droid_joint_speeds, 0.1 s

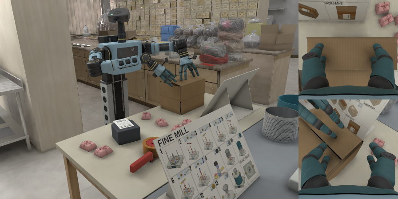R joints 80 39 -78 104 -114 50 -67, 579 -12 1019, 54 55 -64, 71 -71 0, 99, tips 19 -58 131, 19 57 132, -19 58 131, -19 -58 131. L joints 95 30 -84 81 -103 87 -38, 605 129 1021, 34 1 -94, 1 -100 0, 112, tips 19 66 131, 19 -66 131, -19 -67 130, -19 68 130. Torso joints 667. Base. Camera 1563 -1091 1396, -71 63 -33, 67 74 -3

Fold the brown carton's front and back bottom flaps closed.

[0.00, 0.00, 0.00, 0.01, 0.00, 0.00, 0.01, 0.11, 0.000, 0.000, 0.000, 0.000, 0.000, 0.000, 0.000, 0.000, 0.000, 0.000, 0.000, 0.000, 0.00, 0.02, 0.00, 0.03, 0.00, 0.00, 0.01, 0.00, 0.000, 0.000, 0.000, 0.000, 0.000, 0.000, 0.000, 0.000, 0.000, 0.000, -0.014, 0.007, 0.000, 0.000, 0.000, 0.00]
